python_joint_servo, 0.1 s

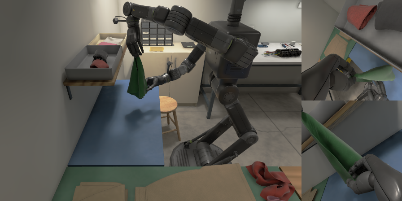R joints 21 24 -59 113 -27 -45 138, 449 51 977, 42 87 -27, 90 -44 0, 4, tips 15 39 123, 21 57 125, 4 58 125, -13 59 122, -28 61 109. L joints 116 -2 -111 51 108 -115 116, 503 44 1192, -29 -13 -95, -22 -95 20, 0, tips 15 -44 123, 21 -56 125, 4 -53 125, -13 -50 121, -28 -51 109. Torso joints 370. Base. Camera 430 1033 1538, -1 -84 -55, -100 1 0
right.servo_j([0.364, 0.413, -1.023, 1.980, -0.479, -0.788, 2.417])
right.gripper.move(0.004)
right.move_thumb(0.015, 0.039, 0.123)
right.move_index(0.021, 0.057, 0.125)
right.move_middle(0.004, 0.058, 0.125)
right.move_ring(-0.013, 0.059, 0.122)
right.move_little(-0.028, 0.061, 0.109)
left.servo_j([2.027, -0.044, -1.936, 0.890, 1.887, -2.012, 2.024])
left.gripper.move(0.000)
left.move_thumb(0.015, -0.044, 0.123)
left.move_index(0.021, -0.056, 0.125)
left.move_middle(0.004, -0.053, 0.125)
left.move_ring(-0.013, -0.050, 0.121)
left.move_little(-0.028, -0.051, 0.109)
torso.move(0.370)
base.move(0.000, 0.000, 0.000)

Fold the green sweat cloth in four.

right.gripper.move(0.000)
right.move_thumb(0.016, 0.049, 0.120)
right.move_index(0.020, 0.052, 0.124)
right.move_middle(0.004, 0.055, 0.124)
right.move_ring(-0.013, 0.054, 0.122)
right.move_little(-0.028, 0.056, 0.109)
left.move_thumb(0.016, -0.053, 0.119)
left.move_index(0.021, -0.048, 0.123)
left.move_middle(0.005, -0.051, 0.124)
